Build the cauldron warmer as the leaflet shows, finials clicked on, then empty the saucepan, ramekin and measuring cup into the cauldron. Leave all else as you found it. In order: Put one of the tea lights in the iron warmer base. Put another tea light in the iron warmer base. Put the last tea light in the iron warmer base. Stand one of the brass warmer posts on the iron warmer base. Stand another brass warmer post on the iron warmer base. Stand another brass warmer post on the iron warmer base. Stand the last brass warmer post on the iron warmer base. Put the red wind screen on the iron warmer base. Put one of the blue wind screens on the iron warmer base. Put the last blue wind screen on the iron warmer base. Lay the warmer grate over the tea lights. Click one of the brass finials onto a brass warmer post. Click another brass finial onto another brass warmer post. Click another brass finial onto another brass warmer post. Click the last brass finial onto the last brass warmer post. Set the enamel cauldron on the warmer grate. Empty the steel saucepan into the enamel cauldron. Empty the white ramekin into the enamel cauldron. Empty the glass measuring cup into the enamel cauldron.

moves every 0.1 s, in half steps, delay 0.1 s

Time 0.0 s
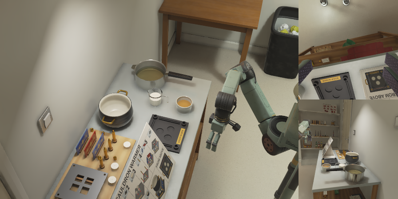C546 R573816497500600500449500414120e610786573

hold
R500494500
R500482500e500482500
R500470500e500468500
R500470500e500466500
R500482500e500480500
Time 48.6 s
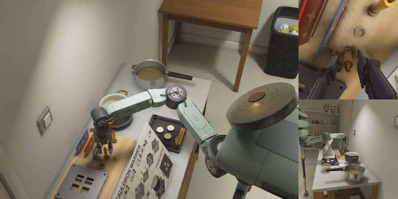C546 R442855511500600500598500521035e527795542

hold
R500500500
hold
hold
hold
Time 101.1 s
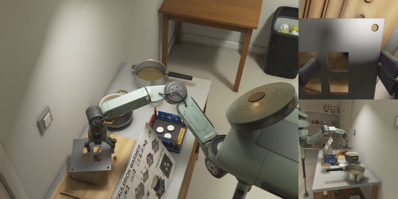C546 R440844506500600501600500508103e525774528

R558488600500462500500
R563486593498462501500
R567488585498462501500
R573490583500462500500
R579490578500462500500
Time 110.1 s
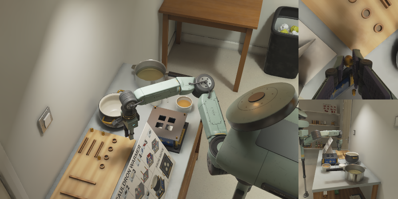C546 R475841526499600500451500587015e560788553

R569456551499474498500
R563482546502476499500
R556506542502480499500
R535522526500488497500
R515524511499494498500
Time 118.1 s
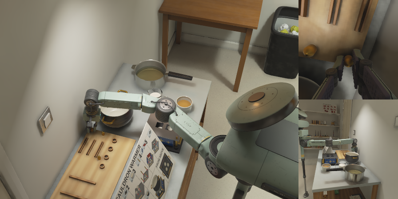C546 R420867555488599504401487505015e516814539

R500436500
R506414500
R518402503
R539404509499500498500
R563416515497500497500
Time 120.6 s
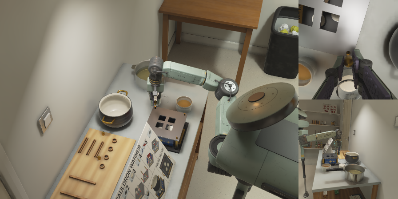C546 R505838577500600500400500505015e591800557

hold
R500504500
R500516500502500499500
R500524500
R499524498
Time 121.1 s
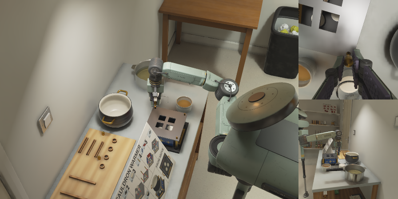C546 R505841577500600500400500505015e591800557

R500520500
R500520500
R500520500
R500520500
R500518500
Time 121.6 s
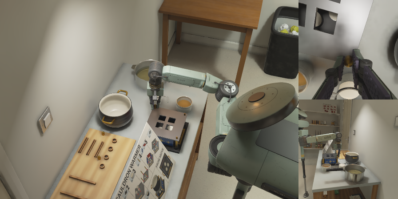C546 R505846577500600500400500505015e591803558

R500520500
R500526500
R500526500
R500520500
R500508500
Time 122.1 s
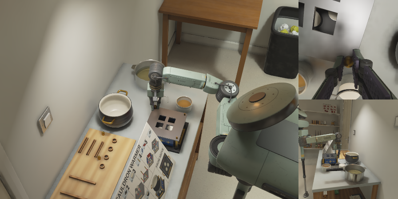C546 R505848577500600501400500505016e592804558

R500500500
hold
hold
R500498500500500500513
hold
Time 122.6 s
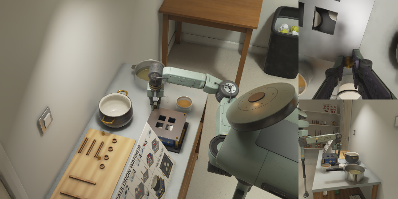C546 R505848577500600501400500505015e592804558

hold
hold
hold
hold
R500496500
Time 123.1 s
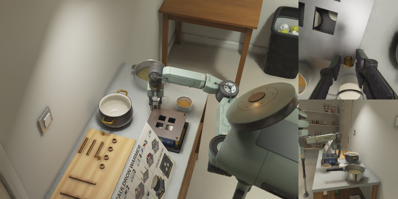C546 R505847577500600501400500505028e592804558

R500486500
R499474498
R500468500
R496466498500498500503
R491466492
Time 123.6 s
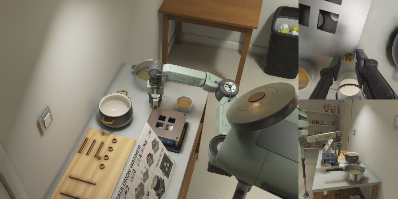C546 R505842577500600501400500505028e591801557

R478472480500492500500
R458482462500482500500
R437490444500474500500
R425494430500470500500
R420498424500468500500
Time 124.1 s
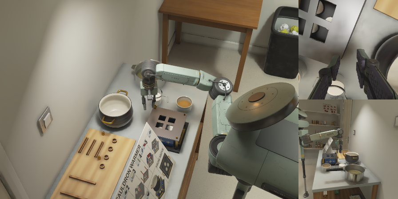C546 R495836568500600501400500490031e583798558

R416504422500466500500
R414508423500466500500
R414512423500466500500
R417516423500466500500
R418520425498466501500
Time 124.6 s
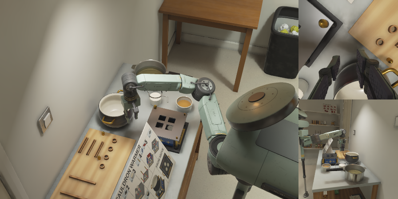C546 R473838547501600501408501461031e562798557

R418524425498466501500
R420528427500468500500
R420532427500466500500
R420536427498466501500
R422540430500468503500
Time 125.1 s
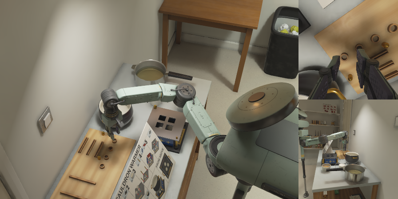C546 R452845527501600500425501434031e539801550

R423542431501468502500
R433542439501470502500
R449540452498476501500
R466536469498484501500
R483530486
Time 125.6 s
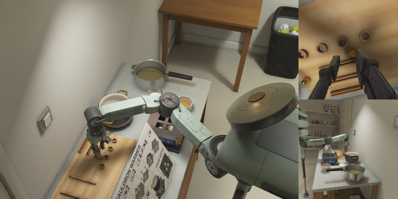C546 R435856511501600500444501417031e520806540

R493520495501498502500
R500510500
hold
hold
hold
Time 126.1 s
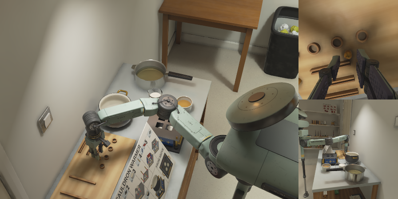C546 R433860510500600501445501416031e518809539

R500504500
R500510500498500501500
R501522502
R501532502
R500534500
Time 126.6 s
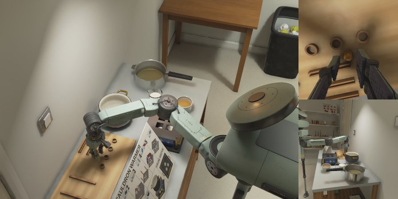C546 R433863510500600500445500416031e518810540

R500526500
R500518500500500500469
hold
R500502500
hold
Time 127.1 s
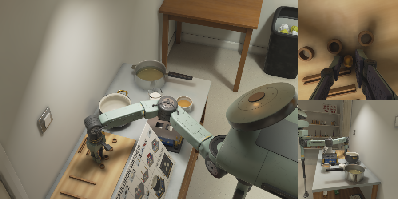C546 R433868510500600500445500416023e518813540

hold
hold
hold
hold
R500494500
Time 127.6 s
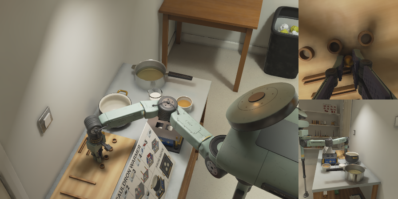C546 R433868510500600500445500416015e518813540

R500482500
R506470508500502500500
R521462522500506500500
R538460539500512500500
R557456559500520500500
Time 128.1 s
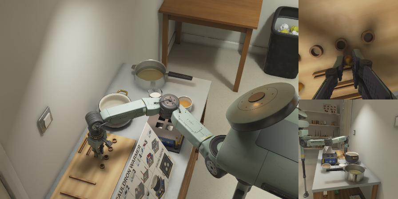C546 R436862513500600500443500418015e520810541

R569456570499524498500
R576456575499524498500
R576458572499524498500
R581458571499526498500
R583460561500528500500
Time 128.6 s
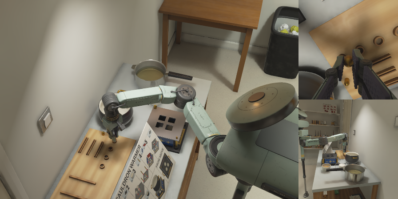C546 R455850531499600499427499432015e540804552

R588460554502528499500
R594462546500530497500
R598464535499530498500
R603468523499532498500
R608470511499534498500
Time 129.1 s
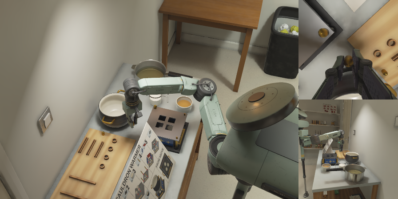C546 R479840544499600500411499454015e564799557

R608476498499532498500
R609480484499532498500
R608484469499532498500
R604488459499530498500
R601492449497528497500
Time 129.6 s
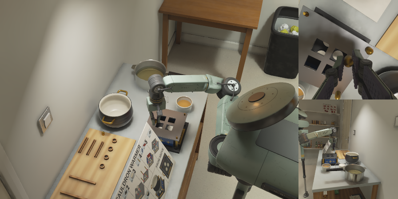C546 R508834541499600501402499482015e592796556

R596496443497528497500
R584502442499524498500
R567510449499518498500
R544516463497512500500
R523524481497508500500
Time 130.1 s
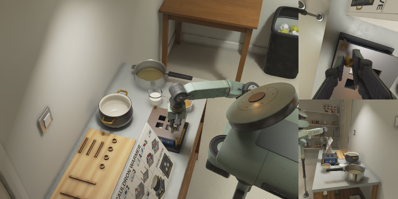C546 R530835528499600501400499503015e614796548

R506524492
R499514498499500498500
R500502500
hold
hold
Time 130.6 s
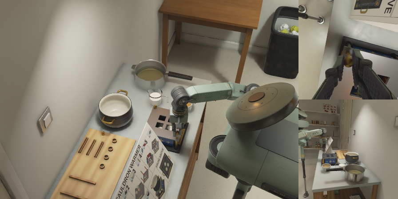C546 R532839526500600500400500505015e617798547

R499506498
R499516498
R499522498
R500524500
R500522500
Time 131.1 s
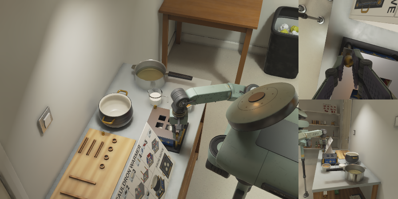C546 R531842526500600500400500505015e617799548

R500520500
R500518500
R500518500
R500518500
R500520500
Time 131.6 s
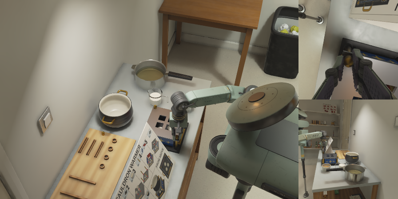C546 R531847526500600500400500505015e617802548

R500524500
hold
R500516500
R500504500500500500500
R500498500
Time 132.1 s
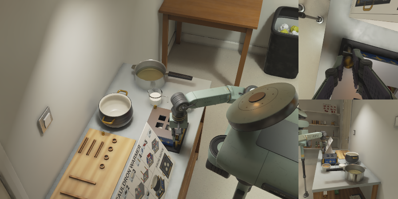C546 R532848526500600500400500505015e617803549

hold
hold
R500498500500500500513
hold
R500498500
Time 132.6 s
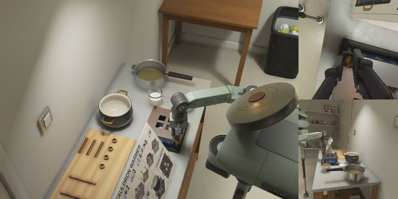C546 R532848526500600500400500505019e617803549

hold
R500498500
R500490500
R500482500
R500472500
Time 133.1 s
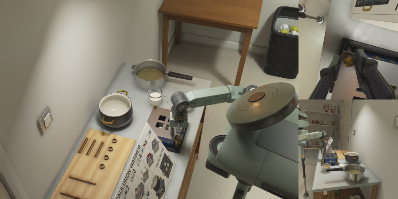C546 R532846526500600500400500505028e617802548

R498468501500500500503
R494464505
R485466510500502500500
R464464525502506499500
R441462539503510497500
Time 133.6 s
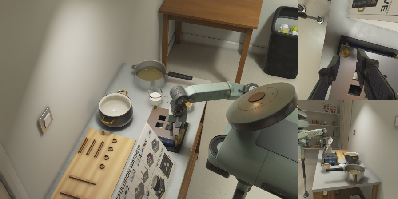C546 R529837527500600500400500506031e615798548

R424462546503512497500
R414464547503514500500
R404470544503516500500
R399478538504516499500
R394488532504514499500
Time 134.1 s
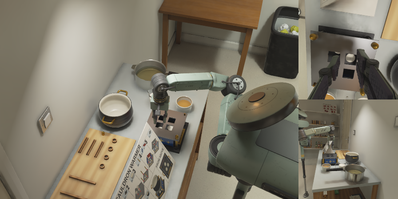C546 R507828539502600502402502519031e596789552

R394496524504514499500
R392504518506514500500
R390512512506514500500
R390518506504514499500
R391524501504514499500
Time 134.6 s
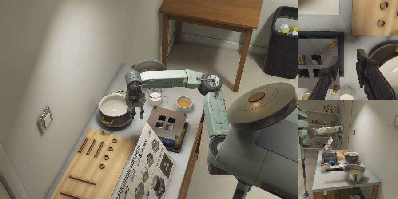C546 R479828544505600505405503531031e568784552

R392528499506514500500
R392530499504512502500
R391528498503512500500
R394528498504512499500
R394528498504514499500
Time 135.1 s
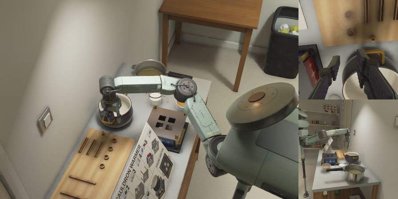C546 R451835543507600506409504542031e539788545

R397530498503514500500
R416532500503510500500
R439534502504506502500
R464534504504504502500
R484536506
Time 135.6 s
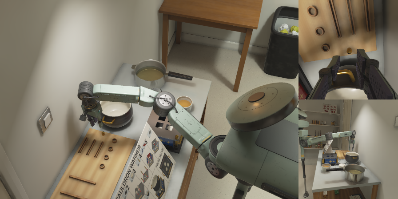C546 R430842543509599507414504551031e514795531

R496532508
R502526506
R503516503
hold
hold
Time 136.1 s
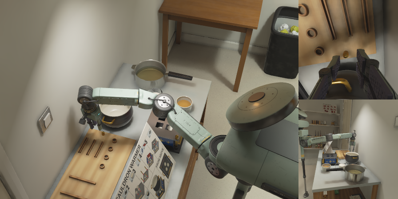C546 R429849544509599508414503551031e513799532

hold
R505512503
R508526506
R513548512
R517564514
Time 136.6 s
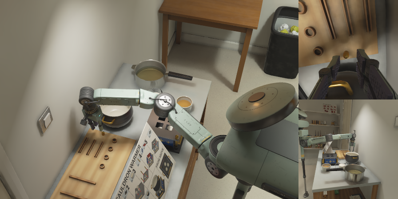C546 R430852545508599508414503551031e514800533

R519564516
R516554513
R512540508
R508528506
R505516503
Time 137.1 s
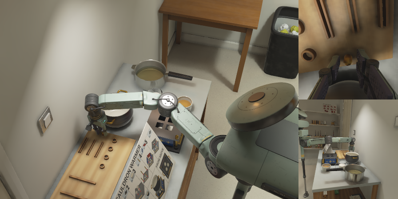C546 R434866548509599508414503551031e519805539

R501506502
R500500500
R500500500500500500469
R500500500
hold
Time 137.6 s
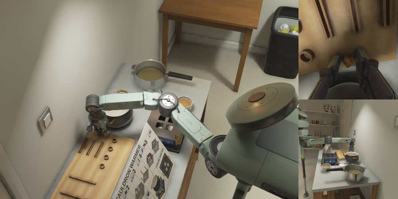C546 R435868549509599508414503551027e520806540

hold
hold
hold
R499498498
R497488497
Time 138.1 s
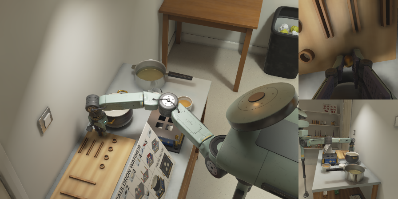C546 R435868549509599508414503551015e520806540

R493472495
R485448489
R480426483
R482410479500502500500
R488404479500504500500
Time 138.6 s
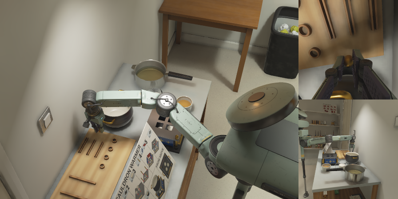C546 R431855546508599508414503551015e517802536

R514418486500512500500
R545438494500520500500
R576458504498528501500
R599474508497532503500
R608486513497536503500
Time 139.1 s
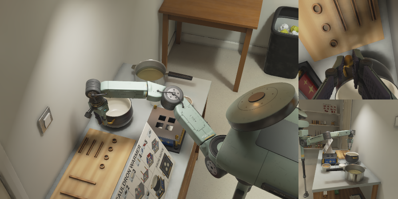C546 R442838544508599507424502565015e523792537

R611490514497536503500
R611490514498536501500
R611490514497536500500
R611492516496538501500e610502530
R609494518497538503500e610510525
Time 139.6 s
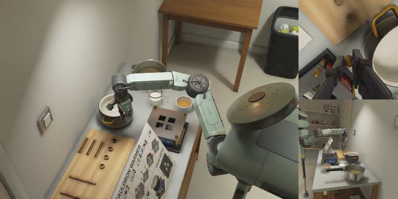C546 R470835547507600503448501586015e553785550

R609494521498536501500e611502514
R608494519498536501500
R611496519498536501500
R610498522498536501500
R609498523500536503500
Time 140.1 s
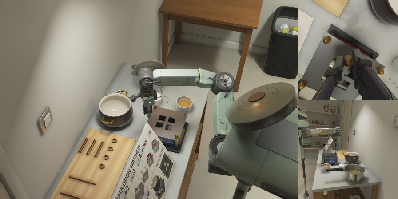C546 R499833553504600501479500598015e583785553

R610500525500538503500e611518480
R607500525500536503500
R608502526498536501500
R607502525498536501500
R603504526500534503500
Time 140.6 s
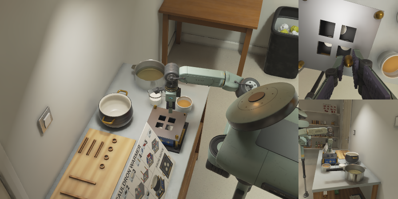C546 R527833560502600500512500599015e611788546

R583510521501528502500
R562514518500522500500
R535520510
R514524504500504500500
R503518500
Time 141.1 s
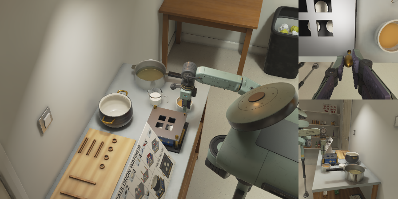C546 R544837564500600500531500595015e629791537

hold
hold
R500502500
R498512501
R498522501
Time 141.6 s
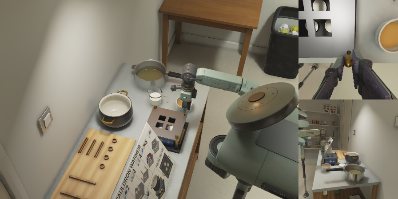C546 R544839564500600500531500595015e629792537

R498524501
R500524500502500499500
R500520500
R500518500
R500518500
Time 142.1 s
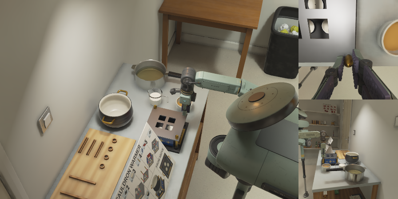C546 R544845564500600501531499595015e629794538

R500520500
R500520500
R500524500
R500526500
hold
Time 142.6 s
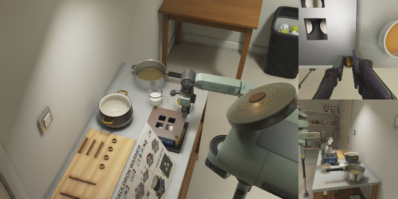C546 R544848564500600501531499595016e630796538

R502508499
R502500499
R500498500
hold
hold
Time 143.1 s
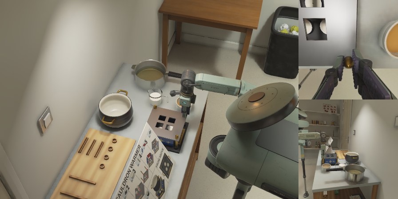C546 R544848564500600500531499595015e630796538

R500498500500500500513
hold
hold
hold
hold
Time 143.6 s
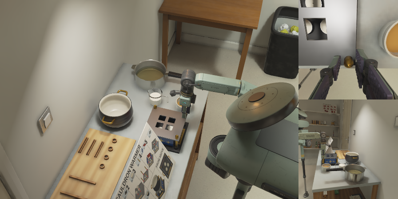C546 R544848564500600500531499595028e630796538

hold
R500492500
R500480500
R498464501500502500503
R493448504
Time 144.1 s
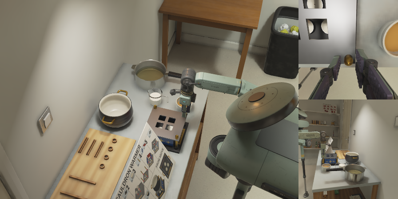C546 R544845564500600500531500595028e630795538

R472446508500508500500
R445454518502518499500
R420462526503524497500e418486548
R402466533505528496500e399490554
R396472535505532496500e392498552
